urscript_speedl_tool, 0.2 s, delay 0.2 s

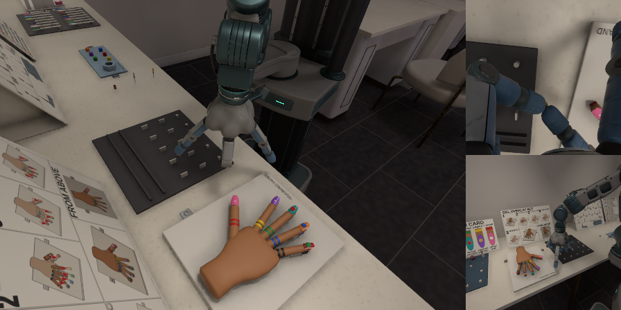R 21 438 439, -2 100 0, -1 0 -100, 2, tips 0 -10 128, 109 0 150, 0 11 128, -109 0 150. Base. Camera 510, 6 70 71, 100 -9 0

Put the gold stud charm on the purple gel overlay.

speedl(in_tool([0.192, 0.126, 0.010, 0.02, 0.04, 0.42]), a=5)
rq_move(255)
set_thumb([0.000, 0.000, 0.000])
set_index([0.008, 0.000, -0.007])
set_middle([0.000, 0.000, 0.000])
set_ring([0.000, 0.000, 0.000])
set_base([0.000, 0.000, 0.00])
